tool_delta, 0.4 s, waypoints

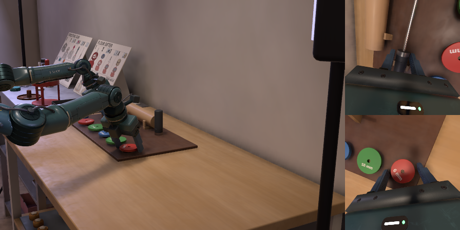R -137 479 1459, 23 88 42, 88 0 -48, 75. L -250 467 1860, 49 87 4, -78 45 -43, 40. Base. Camera 508, 0 25 97, 100 0 0

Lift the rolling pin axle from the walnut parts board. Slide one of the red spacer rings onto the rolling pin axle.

R500500500501500500475 L499500499500500499478
